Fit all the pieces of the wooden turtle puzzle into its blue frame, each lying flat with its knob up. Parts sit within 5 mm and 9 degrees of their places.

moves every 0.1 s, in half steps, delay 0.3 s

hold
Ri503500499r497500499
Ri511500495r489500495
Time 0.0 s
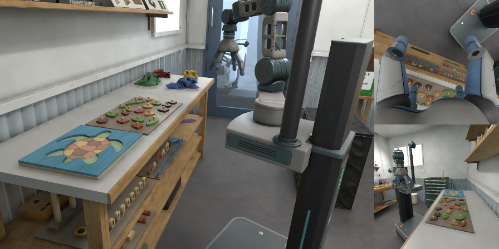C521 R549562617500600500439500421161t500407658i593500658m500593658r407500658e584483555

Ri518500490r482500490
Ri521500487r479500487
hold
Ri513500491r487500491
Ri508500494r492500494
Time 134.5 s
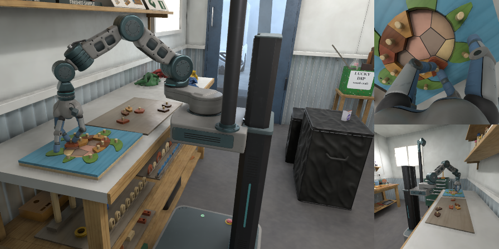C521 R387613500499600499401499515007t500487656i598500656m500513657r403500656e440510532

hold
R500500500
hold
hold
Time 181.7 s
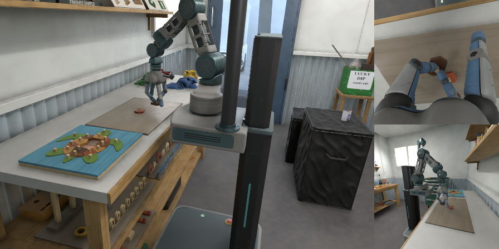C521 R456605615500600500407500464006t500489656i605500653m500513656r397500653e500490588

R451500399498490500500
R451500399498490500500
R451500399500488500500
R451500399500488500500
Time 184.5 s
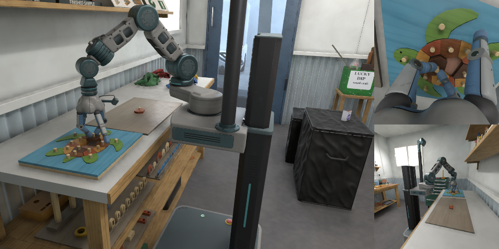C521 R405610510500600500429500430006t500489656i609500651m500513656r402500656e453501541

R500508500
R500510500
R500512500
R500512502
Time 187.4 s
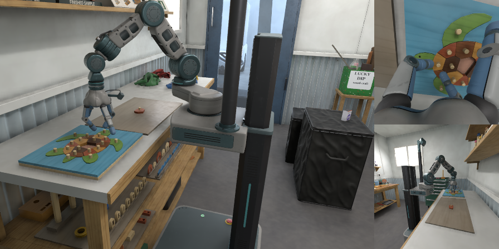C521 R409607524499600500422499437026t500478657i624500638m500523657r376500638e458497548

R531500605502520498500
R529500605502518500500
R529500605500518500500
R529500605500520498500e535500549
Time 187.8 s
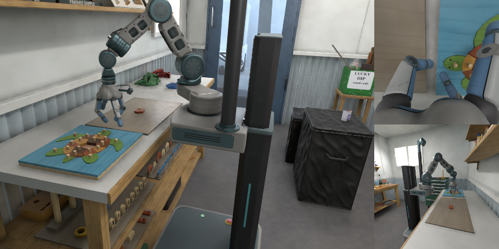C521 R415607547500600499414499449026t500478657i624500638m500523657r376500638e466494560

R529500605500520498500
R531500605502520500500
R529500603502520500500
R529500603500518500500
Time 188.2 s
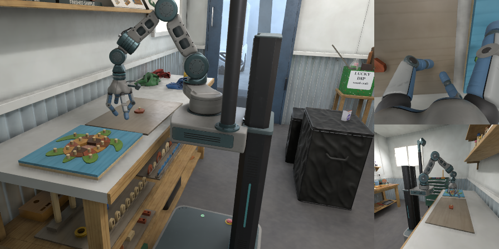C521 R422607569500600499408500462026t500478657i624500638m500523657r376500638e474493571

R529500605500518500500
R527500603502518500500
R525500595502518500500
R522502581500516500500
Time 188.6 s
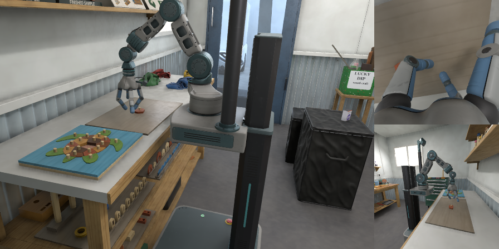C521 R429607595500600499403500477026t500478657i624500638m500523657r376500638e480493583

R518504563500512500500
R513506540502508500500
R507510522
R502514510
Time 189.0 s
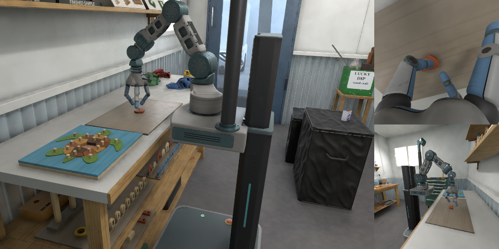C521 R433607611500600499401500487026t500478657i624500638m500523657r376500638e483494589

R500516504
R498512500
R500506498
R500502500500502500500
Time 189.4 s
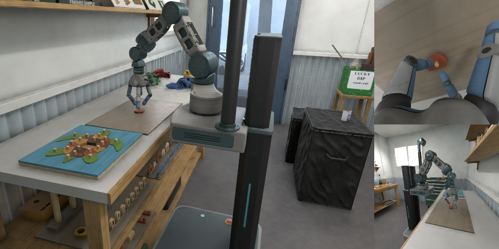C521 R435610616500600500401500490026t500478657i624500638m500523657r376500638e482495592

R500500500
hold
R500506498t500504500m500495500
R500522500
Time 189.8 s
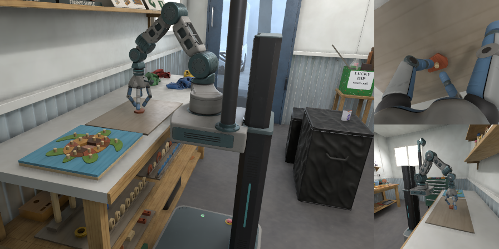C521 R435611616500600500400500490026t500478657i624500638m500523657r376500638e481496592

R500526500t500504500
R500518500t500504500m500495500
R500506500t500504500m500495500
Rt500502500m500498500
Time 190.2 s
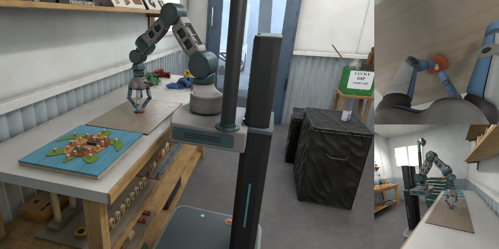C521 R435614615500600500400500490019t500481657i624500638m500519657r376500638e480497593

Rt500507496i498500502m500489494r502500502
Rt500501500i500500501m500499500r499500500
R500492500t500507497i497500503m500488494r502500502
R500480500t500515492i496500504m500477486r506500505e518494495
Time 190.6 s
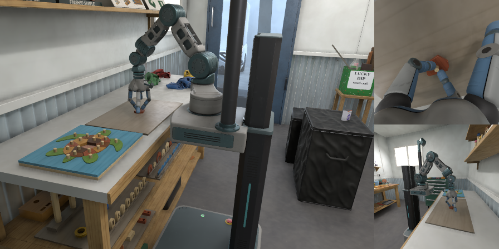C521 R435616615500600500400500490011t500485657i624500638m500515657r376500638e479498593

R498468496500498500500t500523485i493500506m500466475
R496460486500494500500t500520487i492500506m500470478r507500505
R491464468500488500500t500518489i493500506m500472480r507500505
R486472446500482500500t500517490i493500505m500472481r507500505
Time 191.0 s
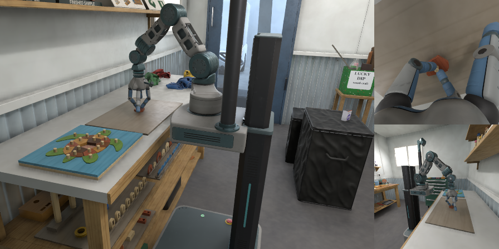C521 R435613615500600500400500490006t500487656i621500641m500512656r379500641e481497593

R480480425500474498500i493500505r507500505
R475490407500468498500i494500504r507500505
R471496397500464500500i494500504m500473481r507500505
R471498393498462500500t500516490i495500503r507500504
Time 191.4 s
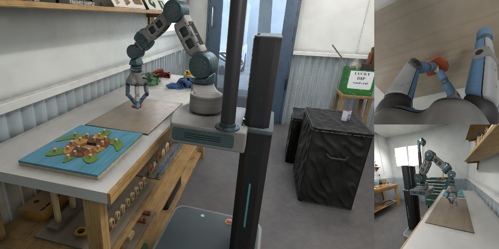C521 R432606607499600500402500480005t500488655i612500648m500512656r387500647e484494588

R471500393498462500500r508500504
R471500395500464500500
R471500395500464500500i498500501r506500503
R471500395498464500500e475508461
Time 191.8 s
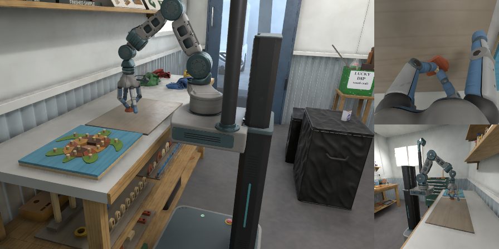C521 R426605585500600500411500454005t500488655i606500652m500512656r395500652e480492579

R471500395498462500500t500517490i497500501m500472481
R473500395500462500500
R471500395500464500500i497500501
R471500395498464500500i496500502
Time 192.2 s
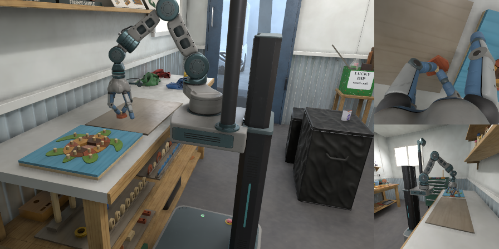C521 R419605559500600500429500429005t500488655i603500653m500512656r402500655e473492568

R471498395498464500500
R471500395500464500500
R471500395500462502500
R471500395500462502500
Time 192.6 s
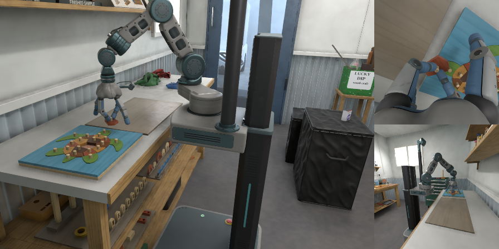C521 R414605539500600500448500414005t500488655i600500655m500512656r402500656e467494560

R471500399498464500500
R473500405498468500500
R478502419500472500500e473526453
R486504438500478502500
